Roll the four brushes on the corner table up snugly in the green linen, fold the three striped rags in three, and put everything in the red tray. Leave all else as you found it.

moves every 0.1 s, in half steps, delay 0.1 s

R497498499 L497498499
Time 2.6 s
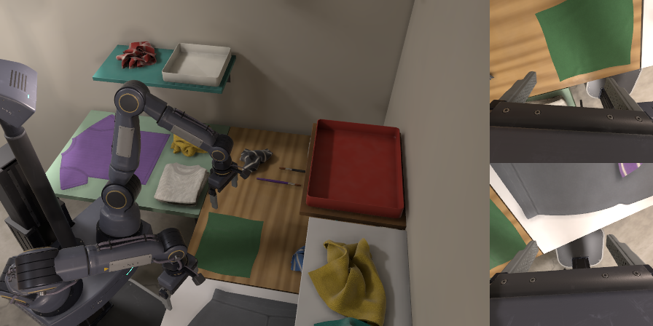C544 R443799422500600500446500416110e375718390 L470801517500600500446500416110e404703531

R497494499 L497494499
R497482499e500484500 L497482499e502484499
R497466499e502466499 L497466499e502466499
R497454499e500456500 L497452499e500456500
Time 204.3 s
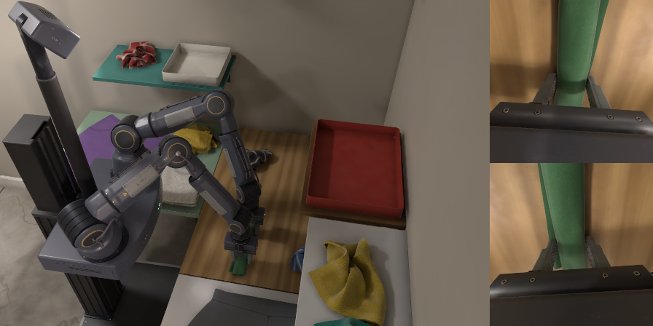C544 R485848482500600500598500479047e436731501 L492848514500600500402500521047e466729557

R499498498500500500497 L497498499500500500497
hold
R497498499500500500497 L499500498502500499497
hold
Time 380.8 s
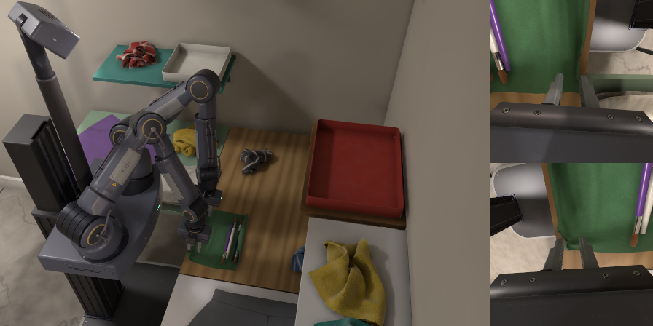C544 R442841490489599502597511479025e417714509 L449841531489599502403489520025e456708554

hold
R514492503500500496508 L513494490500500496508
R532486506499500491517 L530488480499500491517
R546482510498500489500 L542482472498500489500
R547484509497500490520 L546482472498500489521
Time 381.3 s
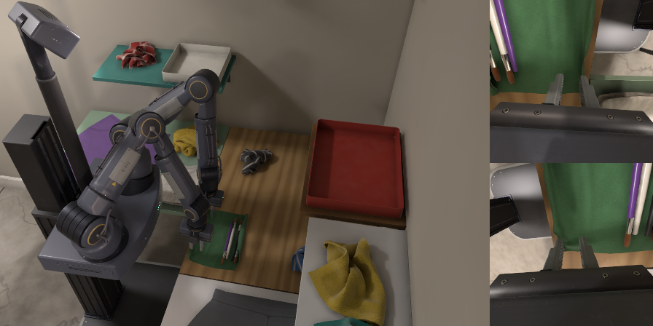C544 R445839490492600502597508479030e416713510 L452840529492600502402492520029e455707553

R550486505497500490500 L550484474498500489500
R551490499499500491509 L552488478498500492510
R552496494 L554496481499500494500
R555500490499500498511 L556502485499500498510
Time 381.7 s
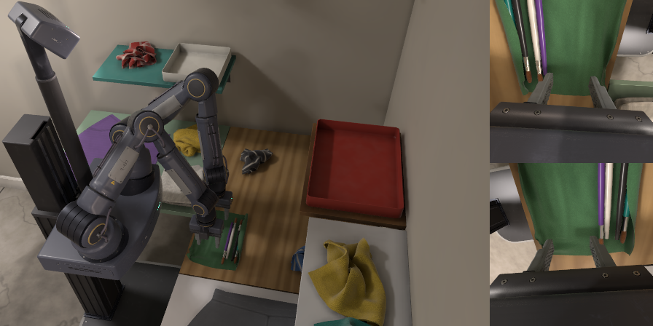C544 R456837492499600500598501479059e415715511 L463837523499600500402499521060e454706553

R557504486499500498500 L557504486
R557506486499500498509 L556504487500500500510
R553506487 L553504487
R544504487 L545504489
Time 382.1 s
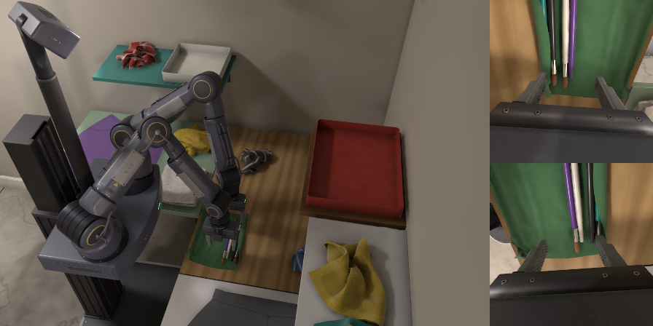C544 R469838489500600500598500479079e421720510 L476838520499600500402500521080e458712557

R525502492502500499500 L525502494
hold
L499498498
R497498499
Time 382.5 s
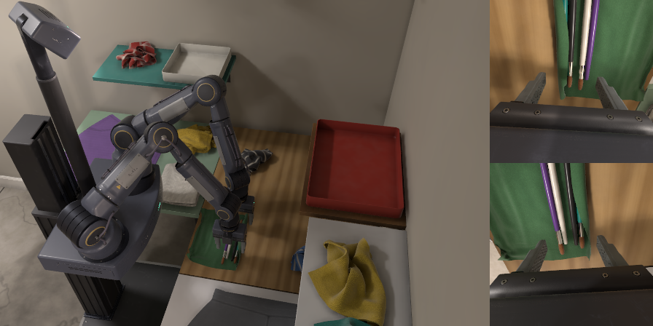C544 R475838488500600500598500479079e425723508 L482838519499600500402500521080e460715557

R499500498 L499500498500500500496
R502510499 L495510499
R502520499500500500496 L491520501500500500492
R502526499 L489526502
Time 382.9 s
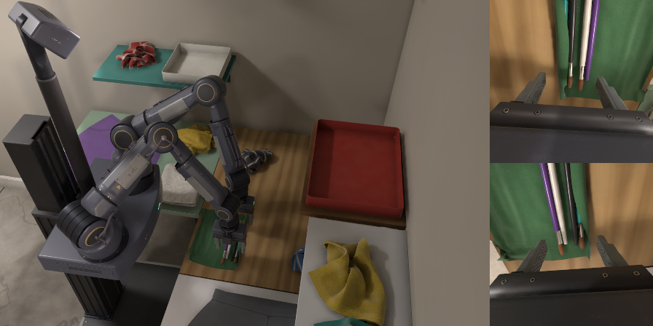C544 R475839488500600500598500479079e426723508 L482839519500600500402500521080e460715557

R502526499500500500495 L491524501
R501520497 L493520500501500497500
R501514497499500498500 L497516499501500497497
R499514498 L497514499499500498500
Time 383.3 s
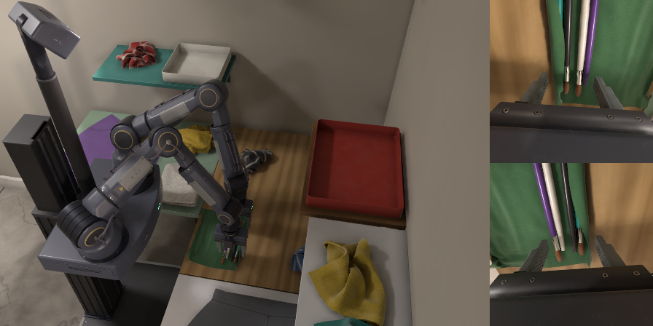C544 R476845488500600500598500479074e428727508 L480845520500600500402500521072e462718554

R498514501501500497500 L499512498
R499514498501500497500 L499512498501500497500
R499512498501500497493 L499512498501500497495
R497506499 L497508499
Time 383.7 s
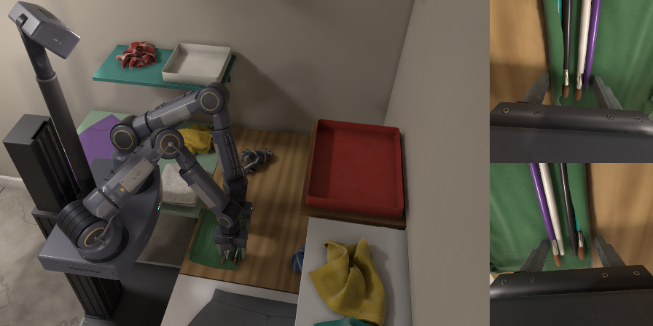C544 R476848488501600500598499479074e429729508 L480848520501600500402501521069e463720552

R495500499499500498489 L496502500499500498497
R493500500 L494500501
R493500500500500500485 L496500500501500497496
R494500501 L496500500
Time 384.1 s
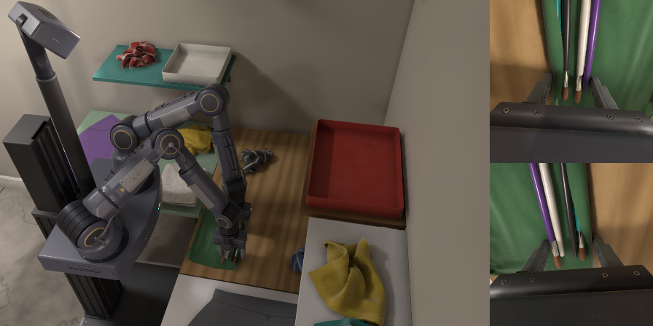C544 R476849488502600499598498479064e429729509 L480849520502600499402502521061e463720551

R494500501499500498495 L496500500499500498496
R493500500 L493500500
R493500500501500497497 L493500500499500498497
R493498500500500496500 L493500500501500497500
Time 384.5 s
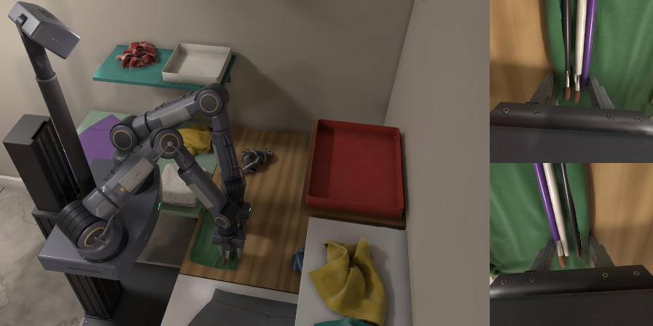C544 R475849488502600499598497480054e428729509 L479849520503600499402503521053e462719551

R496498500499500494497 L495498499499500494497
R496498500499500494500 L493498500499500494500
R496498500499500494497 L496498500499500494497
R495498499498500492500 L496498500499500491500
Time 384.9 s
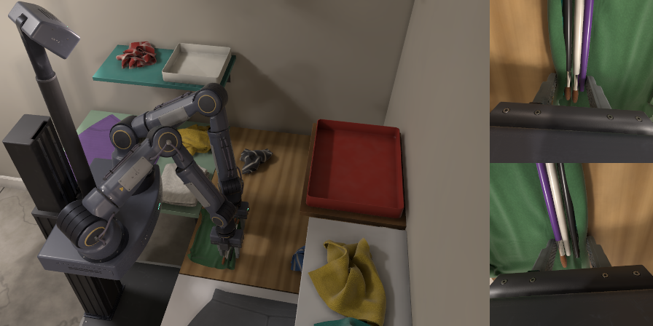C544 R474848488506600499598494480048e427728510 L478848520506600498402506521047e461717548

R495498499499500491500 L496498500499500491500
R496498500499500491500 L497500499499500491500
R497498499498500489500 L497498499498500489500e484492442
hold
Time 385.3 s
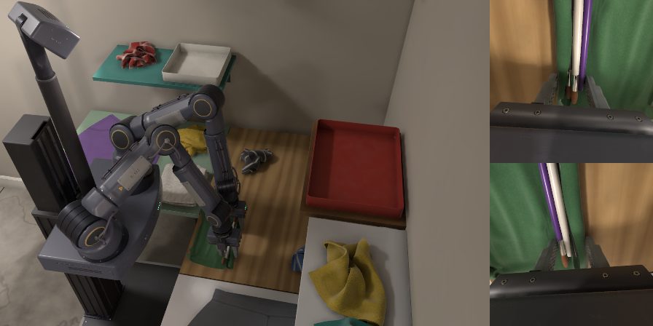C544 R473848488511599498597488479045e426726510 L478848520512599498403512520044e459715540

Le504504507
Le514510543
Le518514552
Le518518557
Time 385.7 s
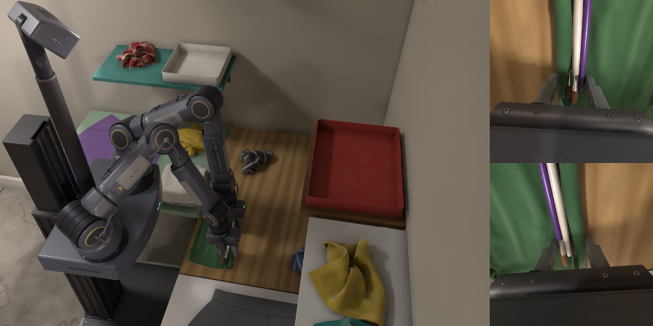C544 R473848488514599497597485480045e425725510 L477848520514599497403515520044e459714540

R498500501499500498500 L500500500500500496500e513516544
R498498501499500494500 L500498500498500492500e503506512
R497498499498500489497 L498498501498500489500e498498492
R497498499499500487500 L498498501498500489500
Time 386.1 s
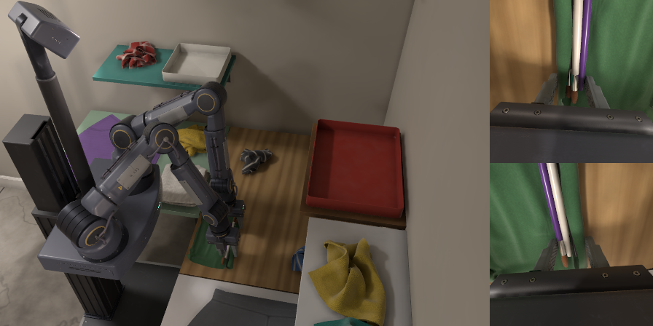C544 R473848489516599496597484480045e425724510 L477848520517599496404517520044e461716548

R496498498498500489495 L497498499498500489497e503506510
R497498499498500492500
R496500500498500497497 L496500498500500496492
R495500499499500498500 L495500499500500496500
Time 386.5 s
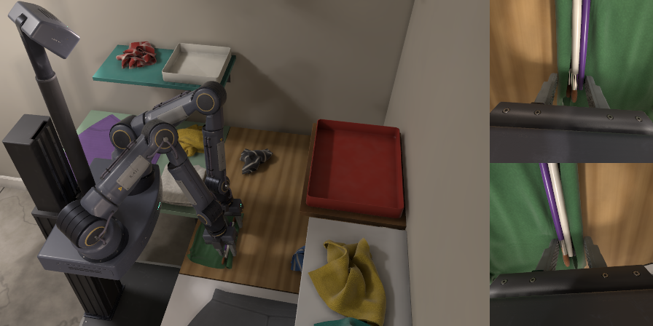C544 R473847489523597495595476480040e425721508 L477847520523597495405523520043e460716548

R495500499501500497496 L496502500500500496493
R495500499500500496500 L496500500500500496500
R494500501500500496497e510490482 L494500501500500496497
R494500501499500494500e519486470 L494500501499500494500
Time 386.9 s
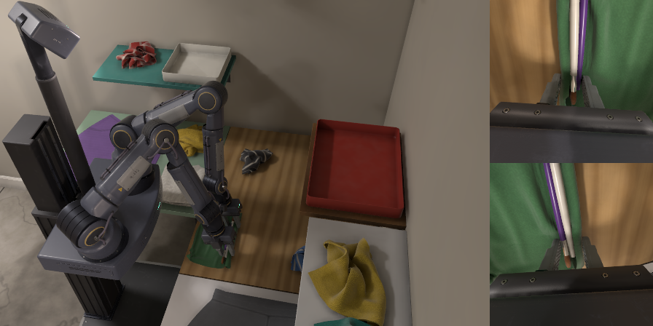C544 R472847489525597495595474480033e426720506 L476847520525597495405526520033e461717551

R493502500499500494497e533482447 L496500500499500494497
R492504498499500494500 L496500500498500492500
R495500499499500494497 L496500500499500491497
R496500500498500492500 L496500500499500491500
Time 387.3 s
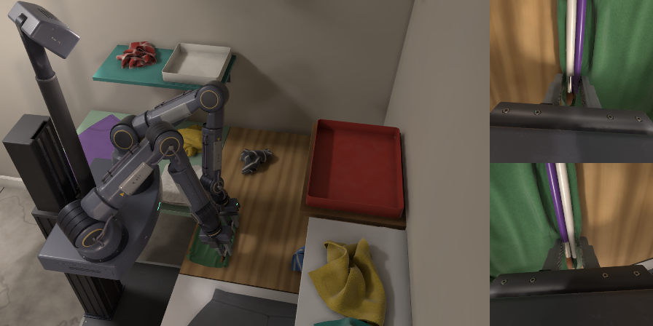C544 R471847489529595494593470481027e433716494 L476847521530595494407530520027e462720555

R497500502499500491497 L494500501498500492496
R496500500499500491500 L493502500499500494500
R497500499499500491494 L495502499500500493495
R496500500499500491500 L495500499499500491500
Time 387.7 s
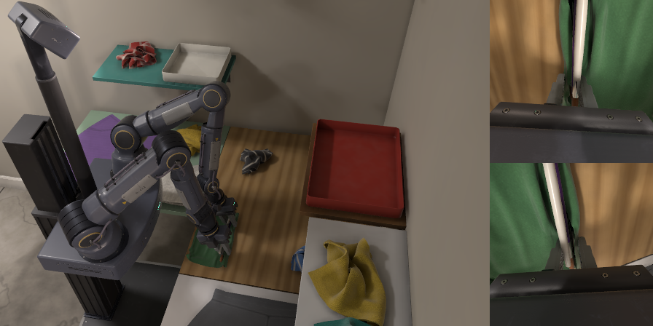C544 R470847489534594493592465481022e438715484 L475847521535593493408535519020e464722559

R496500500499500494500 L496500500499500494500
hold
hold
hold
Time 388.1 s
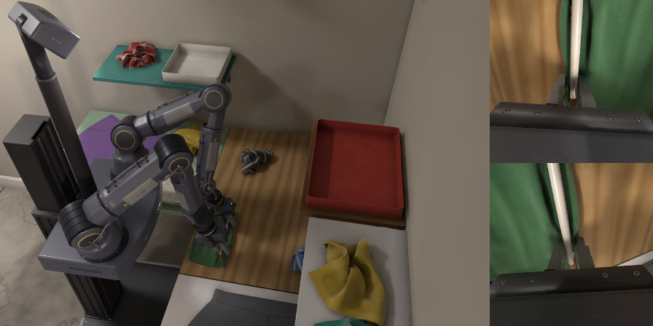C544 R470847489539592492590460481017e439716482 L474847521539592492410540519017e464724561

hold
R504500500 L504500500
R511500498 L512500497
R516500495 L520500495
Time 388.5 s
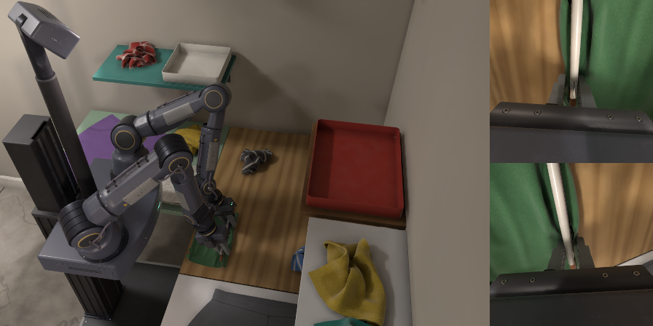C544 R470847489538592492590461481017e439716482 L475847521539592492410539519017e464724560

R519500493 L524500493
R522500494 L526500493
R523500495 L527500495
R523500495 L529500494
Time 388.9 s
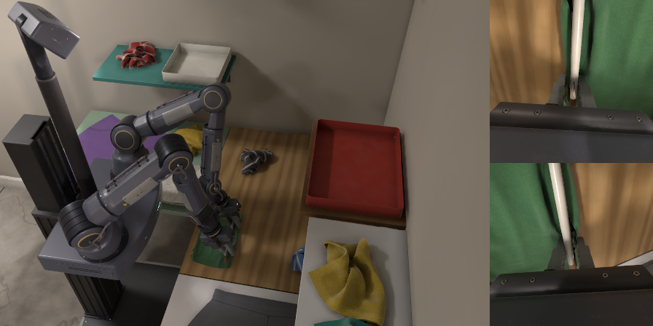C544 R475847488538592492590461481017e439716483 L480847519538592492410539519017e464723559

R524500493 L529500494
R522500494 L529500494
R520500495 L525500494
R517500494 L522500494499500498500
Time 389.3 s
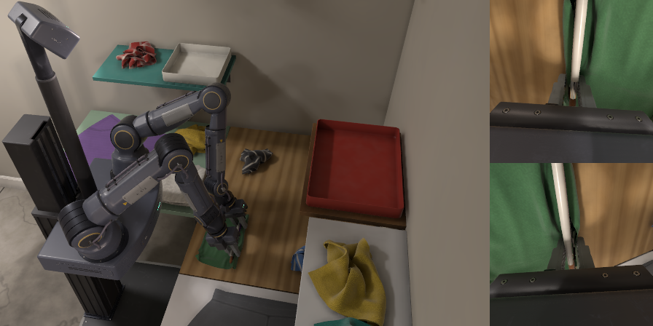C544 R480847487538592492590461481017e439717484 L486847518538592492410539519017e464722557

R516500495 L517500494
R510500497 L512500497
R505500497500500500503 L508500498
R501498497501500502500 L503498498501500502500
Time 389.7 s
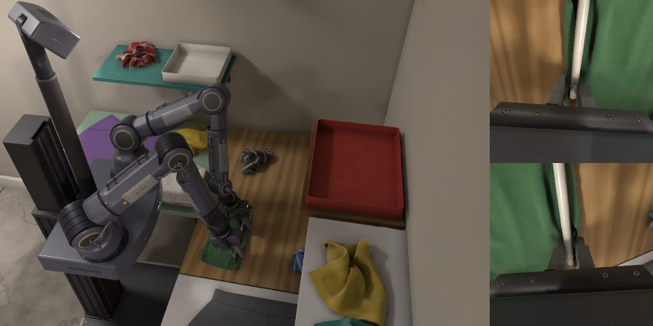C544 R483847486538592492590461481017e439718486 L489847518539592492410540519017e464722556

R497498499502500503500e484504535 L502496499502500503503
R493500500500500504500e464514576 L500496500500500504500
R496496500500500504503e448524599 L496494500500500504506
R498494501500500504500 L494496501501500506500e493486476
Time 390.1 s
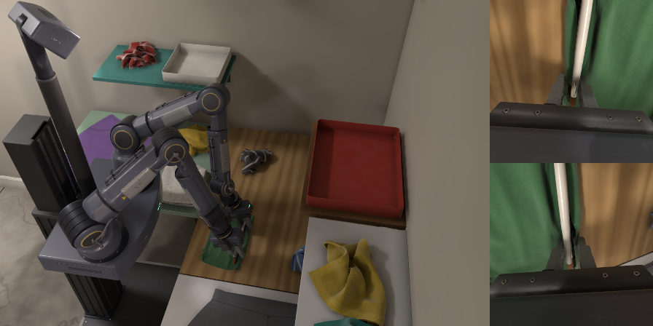C544 R482847486536593492591464481023e435719494 L490847518536593492409537519024e463721554

R498494501503500505504 L495498499501500506503e493486469
R493498497502500508500 L495498499501500506500e492486472
R496500498501500506503 L495498499502500508503e492488472
R496500500501500506500 L494500501502500508500e491490470
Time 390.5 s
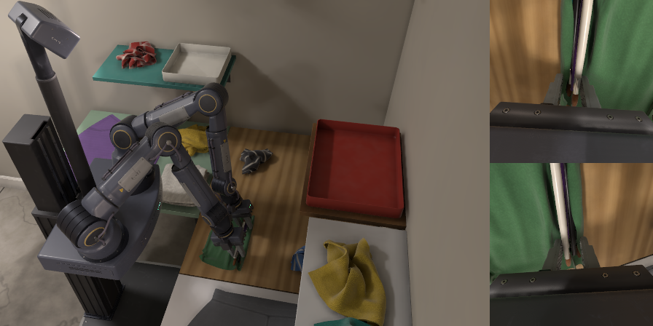C544 R482846486531595494593468481030e428723506 L489846518532595493407532519030e462718549

R494498501502502508503 L496500500502500508503e492490467
R493498500501500509500 L493500500502500508500e491490466
R493500500500500507504 L493498500501500506504e491492466
R493500500501500506500 L494498501501500506500e493494474
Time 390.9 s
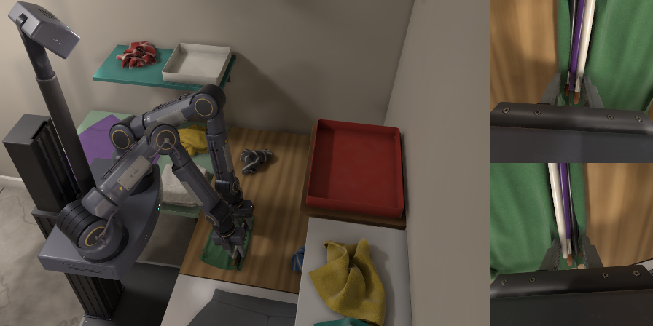C544 R481846487526597495595474480037e426725510 L488847518526596495406526520037e460716543

R495500499501500506503 L496500500501500506503e497498483
R495500499501500506500 L493502500501500506500e502504503
R493500500501500506504 L491502501501500506504e507508524
R494500501501500506500 L494498501501500506500e510508536
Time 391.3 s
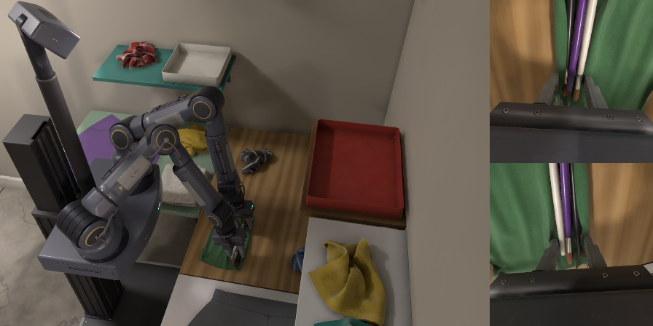C544 R480846487521598495596478480044e425726510 L487847518521598495404522520044e459715539

R496500500501500506503 L496498500501500506504
R495500499501500506500 L495500499501500506500
R496500498501500506500 L495500499501500506500
hold
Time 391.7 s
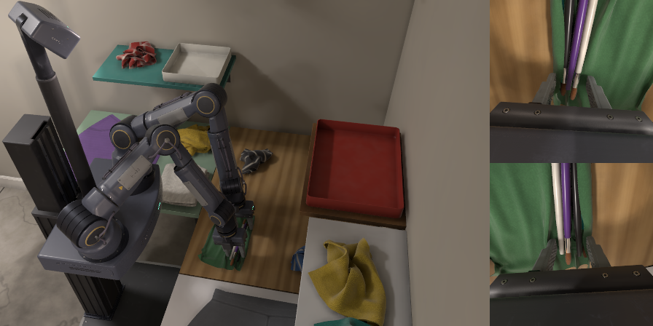C544 R479847487516599496596483480047e426727511 L486847518517599496404517520048e461716546

R497498499501500502500 L497498499501500502500
hold
hold
hold
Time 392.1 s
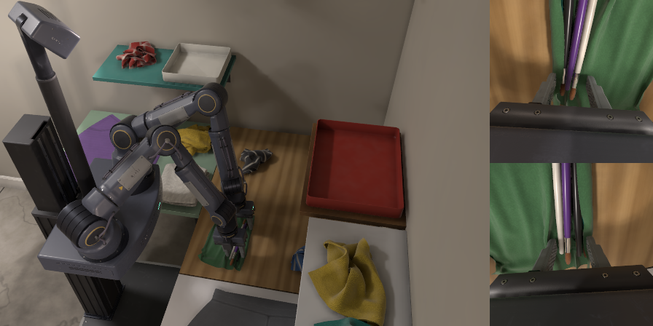C544 R479847487515599497597485480047e426728511 L486847518515599497403516520048e461717548

R500486500 L499486498
R500472500 L499472498
R499466498 L497466499
R498470497500500500494 L498470501500500500493
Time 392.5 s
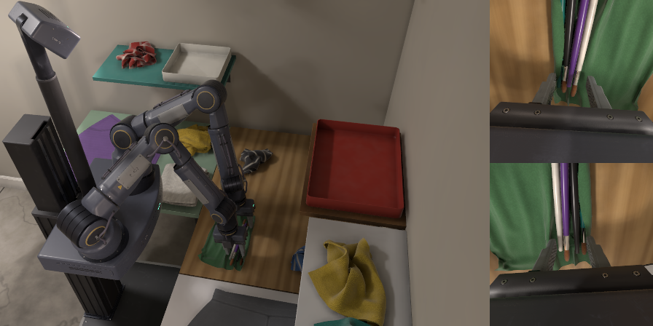C544 R480843487515599497597485480047e425726511 L486843518515599497403516520048e460716550

R502480487501500506500 L506480510501500506500
R506490475502500511488 L515490524502500511488
R510496459503500512500 L524496539503500512500
R512496446504500514495 L530496550504500514494
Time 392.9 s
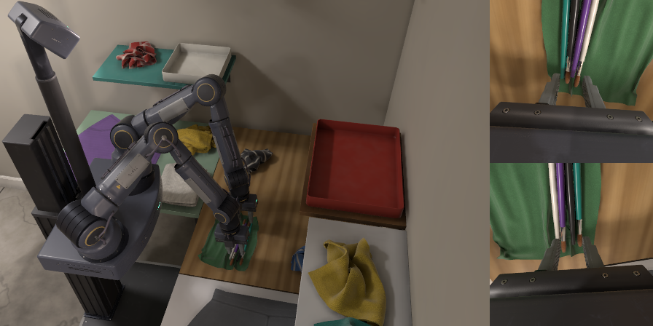C544 R481840484510599498597490480035e425724509 L489840522510599498403511520036e460715557

R511496444504500514500 L532496549504500514500
R508498451503500512500 L526496543503500512500
R504498472502500508500 L513496525501500509500
L503498510
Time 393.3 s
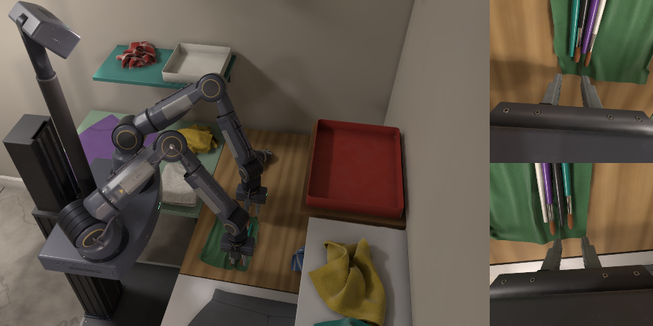C544 R483839473500600500598500480030e433725502 L495839532501600500402501520030e461720569

R499498498
hold
R500500500 L500500496
R511504514 L505504478
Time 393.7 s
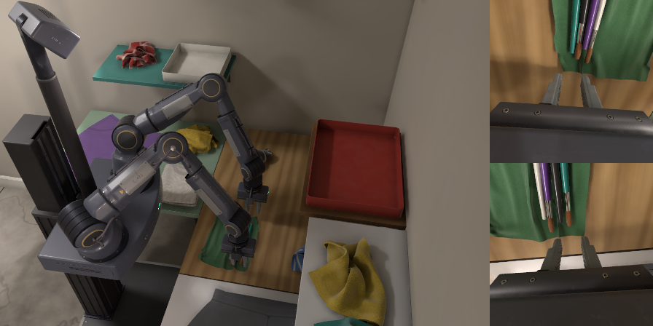C544 R483839473500600500598500480030e434726500 L495839532499600500402500520030e461721570

R523508530 L510506459
R530510538 L514508447
R531508535 L514508450
R529510536 L513510448
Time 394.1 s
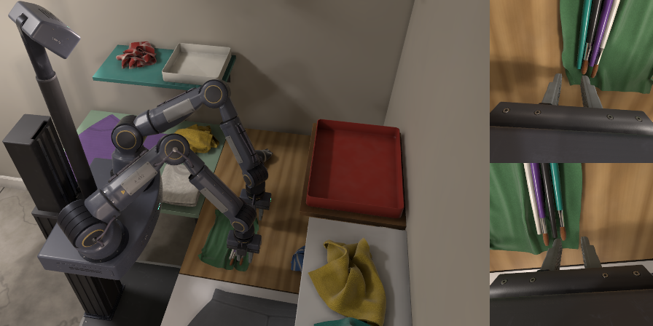C544 R488841479499600500598501480030e434730502 L498841524499600500402500520030e463724565

R527510533 L512508451
R517504520 L507504470
L502500487
hold
